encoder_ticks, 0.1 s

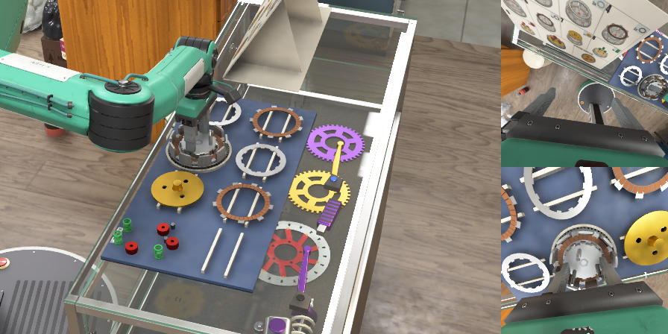R joints 93 30 -107 107 -93 74 -81, 529 -89 52, 0 0 -100, -37 -93 0, 58. L joints 116 53 -99 103 -73 97 -130, 560 290 305, 0 0 -100, 0 -100 0, 110. Torso joints 742. Base. Camera 626 -1501 1170, 1 76 -65, 100 0 2
3105,2388,826,3267,994,2886,1127,58,3363,2649,919,3217,1222,3157,569,110,742,0,0,2048

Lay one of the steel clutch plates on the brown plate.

3123,2392,840,3274,1015,2904,1124,61,3363,2649,919,3218,1222,3157,569,110,743,0,0,2048
